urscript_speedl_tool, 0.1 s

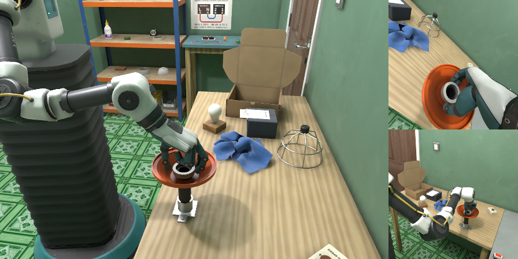R -34 428 568, 0 100 -2, 100 0 -5, 58, tips 15 10 124, 24 84 125, 6 83 125, -10 40 66, -22 39 60. Base. Camera 574, -1 49 87, 100 1 0

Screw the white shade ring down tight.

speedl(in_tool([0.005, 0.005, 0.004, 0.00, 0.00, -1.62]), a=5)
rq_move(101)
set_thumb([0.000, 0.000, 0.000])
set_index([0.000, 0.000, 0.000])
set_middle([0.000, 0.000, 0.000])
set_ring([0.000, 0.000, 0.000])
set_little([0.000, 0.000, 0.000])
set_base([0.000, 0.000, 0.00])
